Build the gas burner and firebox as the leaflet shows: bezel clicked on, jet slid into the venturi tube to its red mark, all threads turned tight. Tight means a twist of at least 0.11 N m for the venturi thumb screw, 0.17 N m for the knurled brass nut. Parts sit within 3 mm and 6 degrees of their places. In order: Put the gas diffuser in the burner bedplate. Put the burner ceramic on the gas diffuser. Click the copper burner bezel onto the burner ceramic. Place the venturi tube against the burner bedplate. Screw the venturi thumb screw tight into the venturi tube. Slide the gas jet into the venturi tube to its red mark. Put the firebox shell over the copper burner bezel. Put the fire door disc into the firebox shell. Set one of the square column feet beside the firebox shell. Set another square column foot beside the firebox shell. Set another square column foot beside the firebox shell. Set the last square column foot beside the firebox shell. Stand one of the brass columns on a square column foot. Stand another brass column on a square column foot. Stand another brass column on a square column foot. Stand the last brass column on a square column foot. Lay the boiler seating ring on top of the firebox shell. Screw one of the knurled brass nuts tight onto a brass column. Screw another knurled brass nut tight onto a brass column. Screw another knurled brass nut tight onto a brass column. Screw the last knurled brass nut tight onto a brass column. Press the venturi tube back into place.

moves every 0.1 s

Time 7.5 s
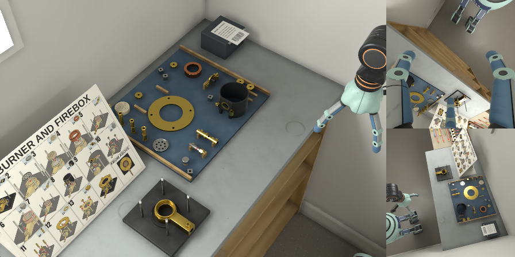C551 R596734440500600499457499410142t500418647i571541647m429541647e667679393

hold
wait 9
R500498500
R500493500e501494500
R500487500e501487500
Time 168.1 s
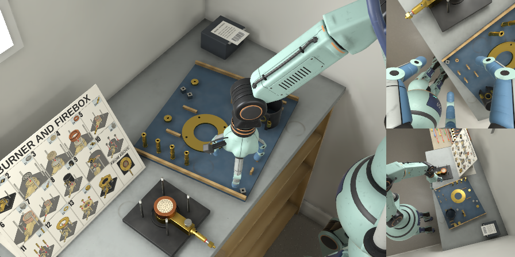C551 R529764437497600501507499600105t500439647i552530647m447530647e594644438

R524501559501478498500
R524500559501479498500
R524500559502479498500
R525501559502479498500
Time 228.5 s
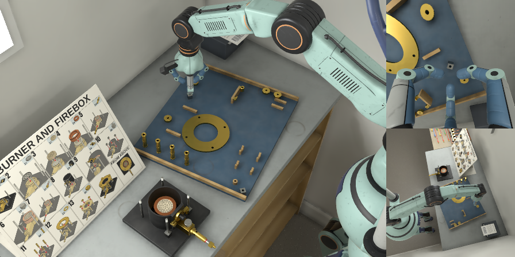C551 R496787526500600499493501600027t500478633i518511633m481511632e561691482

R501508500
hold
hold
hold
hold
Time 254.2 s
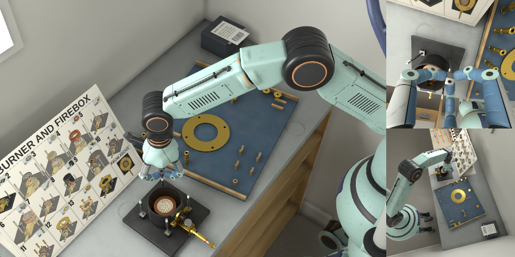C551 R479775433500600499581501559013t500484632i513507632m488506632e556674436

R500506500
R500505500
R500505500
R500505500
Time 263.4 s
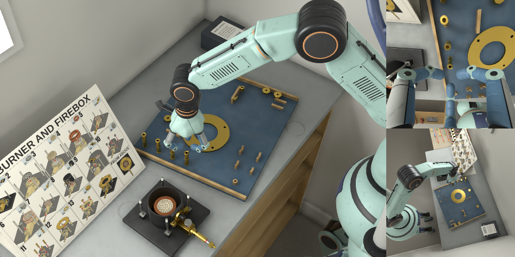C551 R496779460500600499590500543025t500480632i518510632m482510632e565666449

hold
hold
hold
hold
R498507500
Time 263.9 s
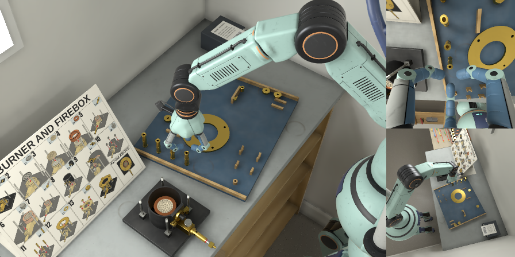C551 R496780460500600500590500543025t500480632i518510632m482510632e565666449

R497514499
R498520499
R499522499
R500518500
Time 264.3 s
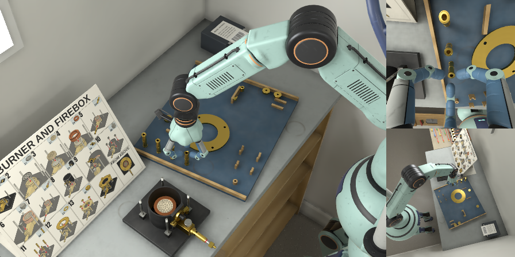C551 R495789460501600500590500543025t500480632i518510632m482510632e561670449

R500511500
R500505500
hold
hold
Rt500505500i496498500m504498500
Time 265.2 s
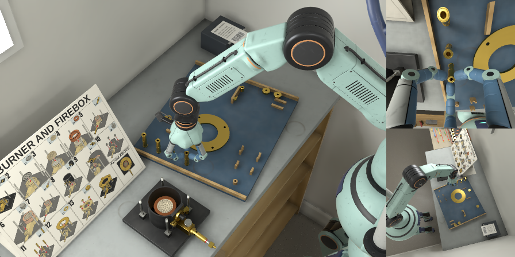C551 R495791460500600500590500543015t500485632i513508632m487508632e560672450

Rt500503500i496498500m504497500
Rt500504500i496498500m504497500
Rt500500499i498499499m501499499
Rt500502498i495497496m504498496
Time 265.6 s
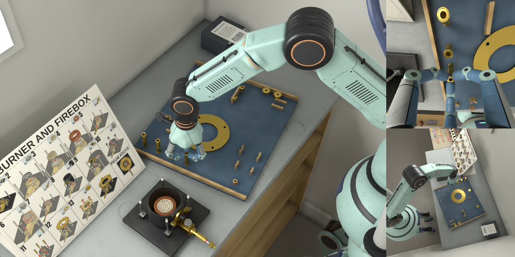C551 R495791460500600500590500543009t500487633i511506633m489506633e560672450

Rt500505496i492495493m508496493
Rt500506496i491495493
Ri492496494
hold
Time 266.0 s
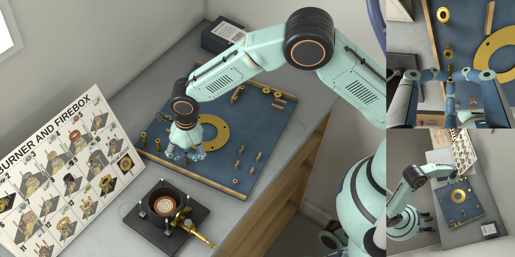C551 R495791460500600500590500543008t500488632i510505632m490506631e560672450

hold
R500498500
R500496500
R500493500
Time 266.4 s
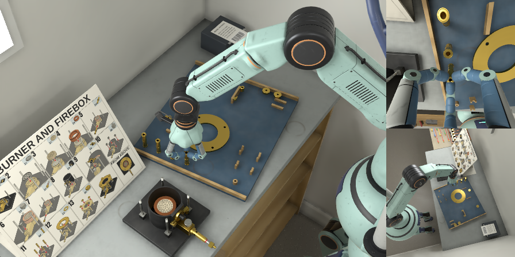C551 R495790460500600500590500543008t500488631i510506632m490506631e560671450

R500490500
R500486500
R500482500
R500474500
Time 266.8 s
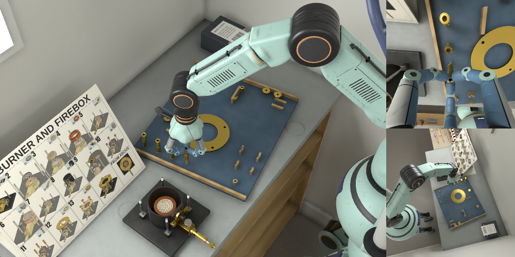C551 R495785460500600500590500543007t500488631i510506632m490506631e562669449

R499463499501497500500
R496455493501483500500
R491453486500467499500
R483463475500457499500
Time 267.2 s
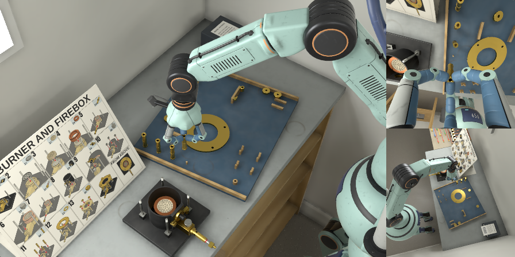C551 R493766457500600500576500565007t500488631i510506632m490506631e568662446

R476474466500452499500
R473485462500451499500
R472493461499452499500
R472498459499451499500
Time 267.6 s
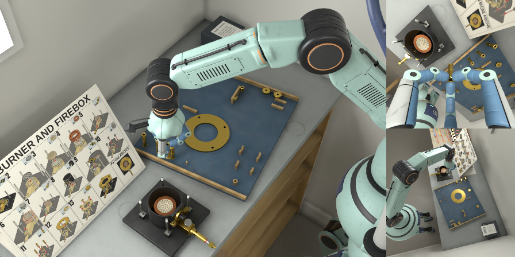C551 R482757441501600500512500599007t500488631i510506632m490506631e563667439

R472501458500452500500
R473503460500457500500
R474505461499462500500
R478508469499476500500i492495494m507497496
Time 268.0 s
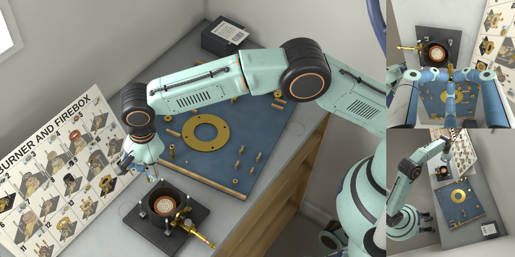C551 R470758423502600500448501585007t500488631i510506632m490506631e553678430

R484509476499490501500
R491509486500497501500
R495509493
hold
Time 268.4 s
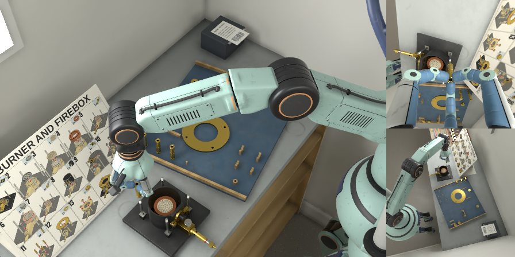C551 R465763416501600500440500580007t500488631i510506632m490506631e549686426

hold
R500499500
R500500500
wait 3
R500500500
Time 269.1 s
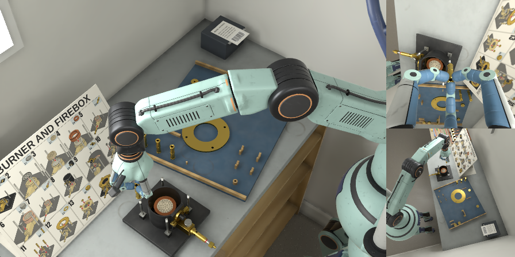C551 R464763415501600500440500580007t500488631i510506632m490506631e549686426

R501502499
R501504498500500501500
R501504499
R501504500
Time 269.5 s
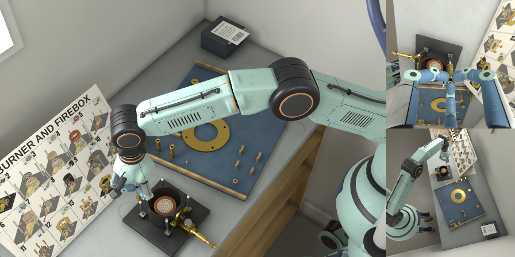C551 R465764415500600500440500580007t500488631i510506632m490506631e549685426

R500505500
R500506500i493494494
R500506500
R500505500
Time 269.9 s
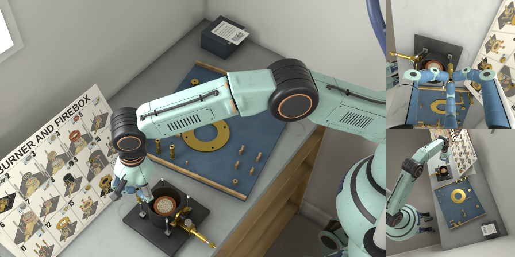C551 R465767415500600500440500580007t500488631i510505632m490506631e549686426

R500505500
R500506500
R500506500
R500505500
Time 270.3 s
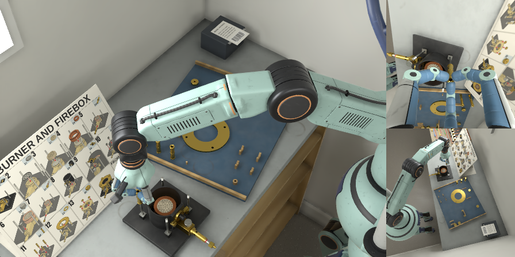C551 R465770415500600500440500580007t500488631i510505632m490506631e548687426

R500505500
R500505500
R500504500
R500502500
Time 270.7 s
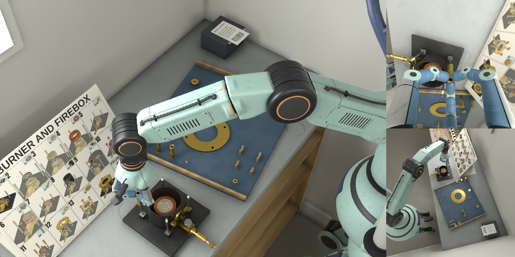C551 R465771415500600500440500580007t500488631i510505632m490506631e548687426

hold
hold
R500506500
R500513500
R500517500
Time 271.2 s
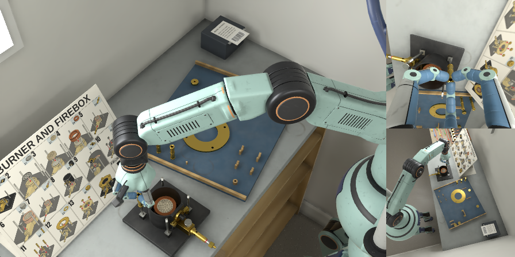C551 R465773415500600500440500580007t500488631i510505632m490506631e547688426

R500518500
R500517499
R500517499
R500515499
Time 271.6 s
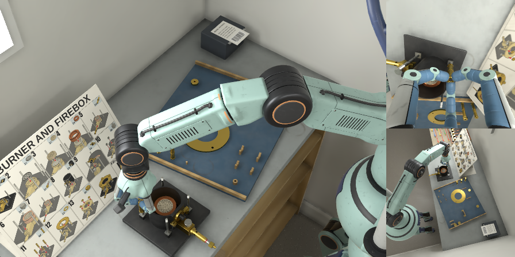C551 R465782415500600500440500580007t500488631i510505632m490506632e546691426

R500511499
R500505499
Rt500504498i494496496m505497497
Rt500501500i498499499m502499499
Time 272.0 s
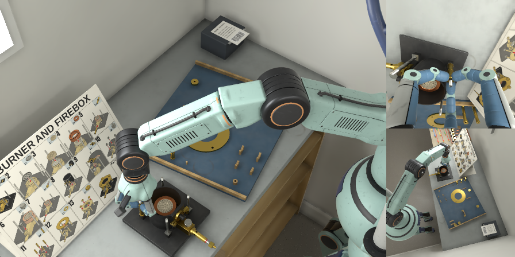C551 R465785415500600500440500580007t500488631i510505632m490506632e545692426

Rt500499500i501500500m499500500
Rt500497500i503501500m497502500
Rt500496499i504502499m497502499
hold
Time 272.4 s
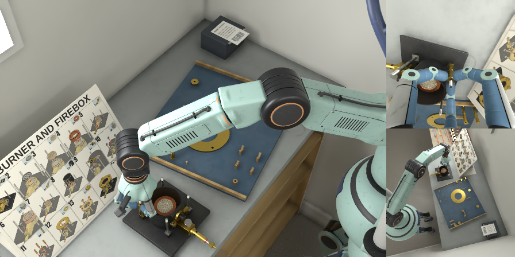C551 R465785415500600500440500580012t500486632i512506632m488508632e545692426

Rm499501500
Rt500499501i501501501m498501501
Rt500499501i501501501
Rt500499501i501501501
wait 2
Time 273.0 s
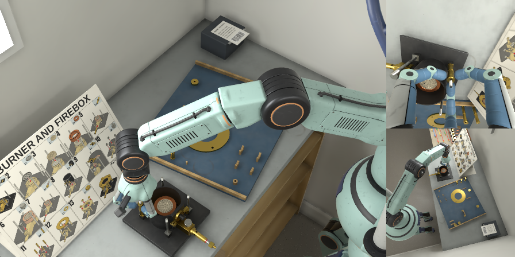C551 R465785415500600500440500580019t500483632i515508632m485509632e545692426

R500493500
R500484500t500497500i502502500m497501500
R501474503
R503470509500501500500
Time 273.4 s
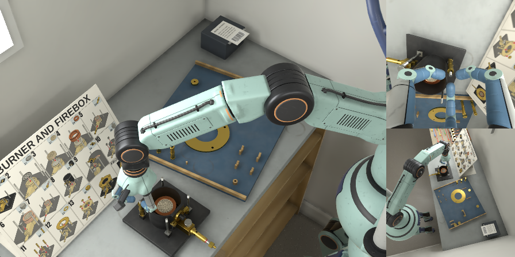C551 R465776416500600500440500580024t500480632i517510632m483510632e547689426

R509474526500503500500
R517484543500505500500
R520492553500506500500
R521497554500506499500
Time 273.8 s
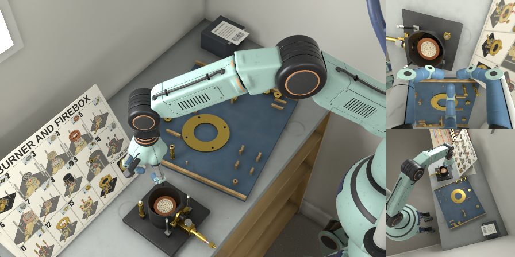C551 R472770435499600500446500584025t500480632i517510632m482510632e553678435

R521500555500506499500
R520502553500506500500
R519506549500505500500
R516510541500504499500
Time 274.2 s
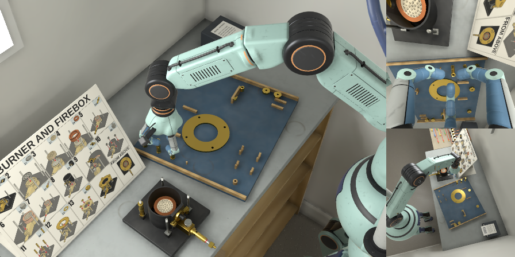C551 R481772457499600499453500588025t500480632i517510632m482510632e559672446

R511514531
R508517521
R505516512
R502511505
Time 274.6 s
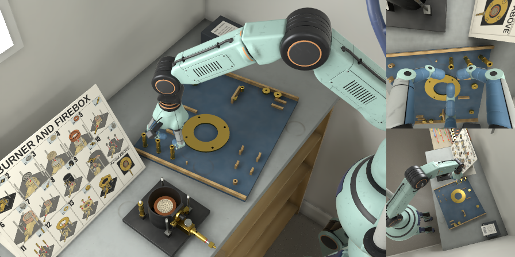C551 R484779465500600499454501589025t500480632i517510632m482510632e559674451

R500505501
R500502500
hold
hold
hold
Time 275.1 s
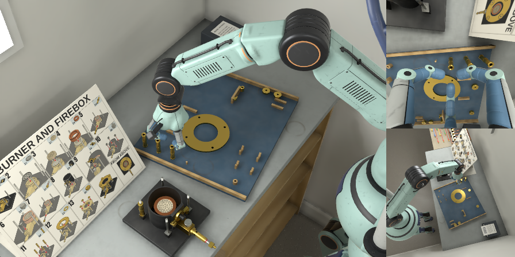C551 R484780466500600500454500589025t500480632i517510632m482510632e558674451

R500507500
R500514499
R499520500
R499522500
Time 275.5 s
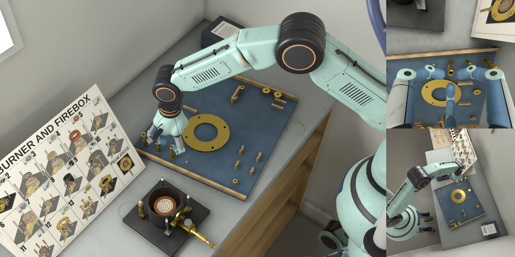C551 R484786466500600500454500589025t500480632i517510632m482510632e556677452

R500518500
R500511500
R501506500
hold
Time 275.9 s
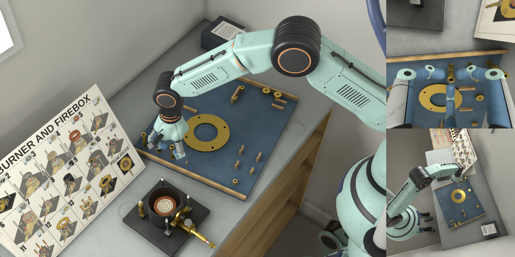C551 R484791465500600500454500589025t500480632i517510632m482510632e555680452

hold
Rt500505500i496498500m504498500
hold
Rt500505500i496498500m504498500
Rt500504500i496497500m504498500
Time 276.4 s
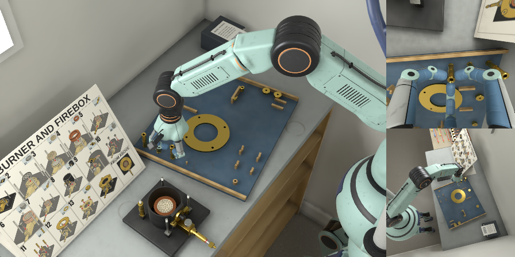C551 R484791465500600500454500589017t500484632i514508632m486508632e555679452

Rt500503500i496497500m504498500
Rt500504500i496497500m504498500
Rt500504500i496498500m504497500
Rt500500499i498499499m502499499
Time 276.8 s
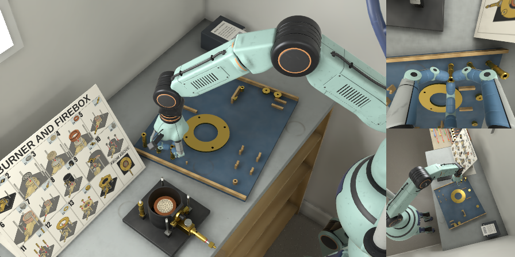C551 R484791465500600500454500589009t500488633i511506633m489507633e555679452

Rt500502498i495497496m505497496
Rt500505496i491495493m508495493
Rt500506496i491495493
hold
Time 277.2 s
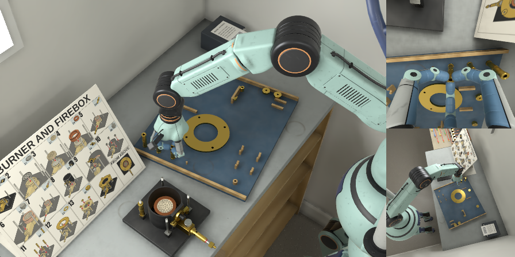C551 R484791465500600500454500589008t500488632i510505632m490505632e555679452

Ri492496494
hold
hold
R500498500
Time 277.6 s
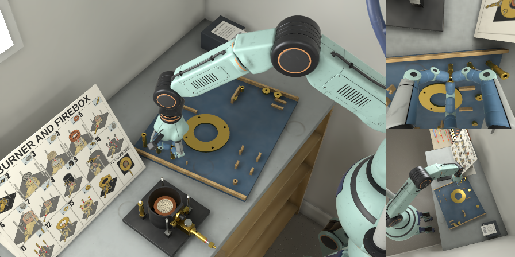C551 R484791465500600500454500589007t500488632i510505632m490505632e555679452

R500496500
R500493500
R500490500
R500486500
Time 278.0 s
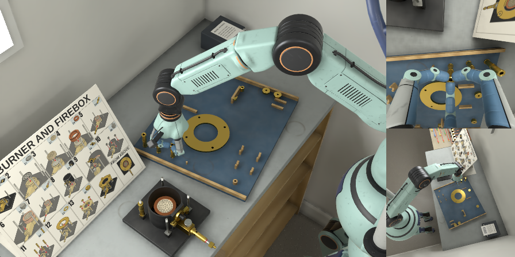C551 R484788466500600500454500589007t500488632i510505632m490505632e556678452

R500482500
R500474500
R500465499500499500500
R498456493500490500500
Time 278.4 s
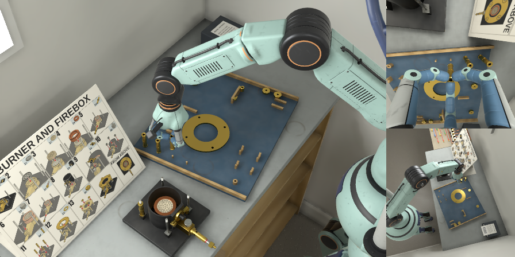C551 R484776465500600500454500589007t500488632i510505632m490505632e559673451

R497453483500479499500
R494462467500471499500i492495494m508497495
R491478454500468499500
R491491450500470499500
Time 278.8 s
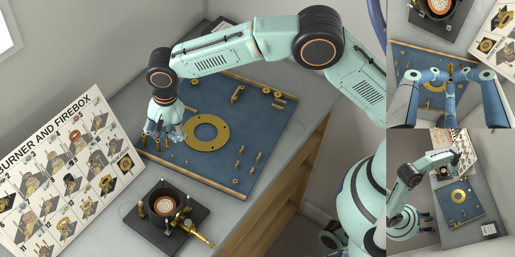C551 R482760452500600500423500564007t500488632i510505632m490506632e562668444

R492499453499474499500
R493503463499483500500
R495505472499491500500
R497507482
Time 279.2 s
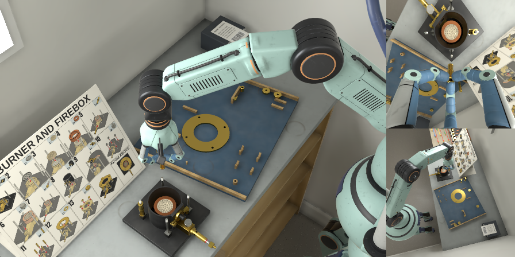C551 R479761436501600500409501541007t500488632i510505632m490506632e560670437

R498507490
R499504497
hold
R501500500
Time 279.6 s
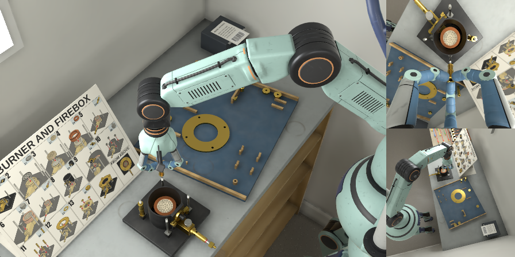C551 R478763433501600499408502539007t500488632i510505632m490506632e559671436

hold
hold
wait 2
R500501500
R500502500
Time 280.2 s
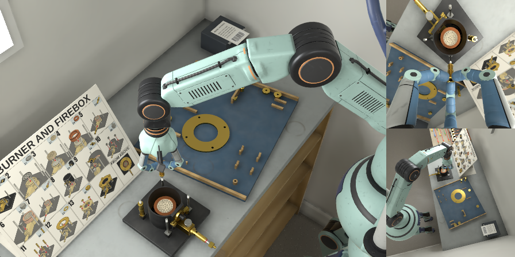C551 R479763433501600499408502539007t500488632i510505632m490506632e559670436

R500503501499500501500
R500504501
R500504501
R500505500
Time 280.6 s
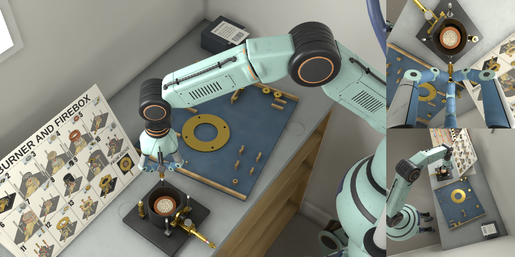C551 R479765433500600498408501539007t500488632i510505632m490506632e559671436

R500506500
R500506500
R500505500
R500505500
